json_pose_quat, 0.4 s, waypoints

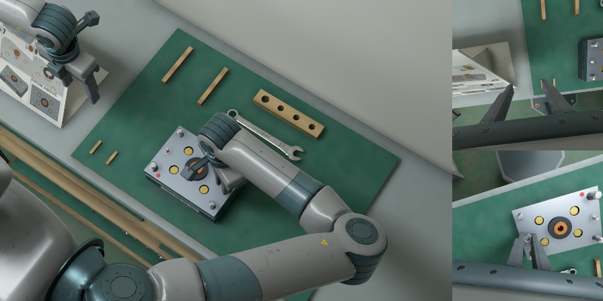R 463 -146 91, -1 -1 -100, 42 91 -1, 16. L 447 236 174, 0 1 -100, 0 -100 -1, 68. Base. Camera -10 -527 1658, 32 25 -92, 57 -82 -3
{"right": {"position": [0.463, -0.146, 0.091], "rotation": [0.003, -0.215, -0.977, 0.004], "gripper": 0.016}, "left": {"position": [0.447, 0.236, 0.174], "rotation": [0.003, -1.000, 0.000, 0.001], "gripper": 0.068}, "base": [0.000, 0.000, 0.000]}

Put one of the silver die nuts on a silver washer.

{"right": {"position": [0.462, -0.148, 0.093], "rotation": [0.004, -0.215, -0.977, 0.003], "gripper": 0.008}, "left": {"position": [0.448, 0.236, 0.174]}}
